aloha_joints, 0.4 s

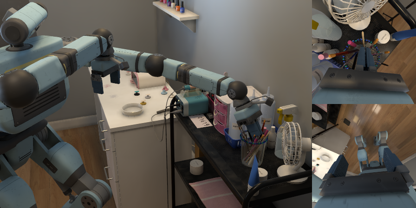R joints 107 10 -85 105 -72 93 -84, 429 58 339, 0 0 -100, 0 -100 0, 94. L joints 82 18 -81 33 81 -55 -1, 934 286 143, 52 -15 -84, -26 -96 0, 2. Torso joints 245. Camera 1199 -919 840, -45 78 -43, 87 48 -4
[1.436, 0.310, -1.411, 0.576, 1.409, -0.953, -0.009, 0.02, 1.865, 0.181, -1.486, 1.827, -1.256, 1.627, -1.473, 1.00, 0.245]

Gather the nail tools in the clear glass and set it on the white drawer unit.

[1.431, 0.309, -1.411, 0.575, 1.407, -0.949, -0.009, 0.00, 1.865, 0.181, -1.486, 1.827, -1.256, 1.627, -1.474, 1.00, 0.245]
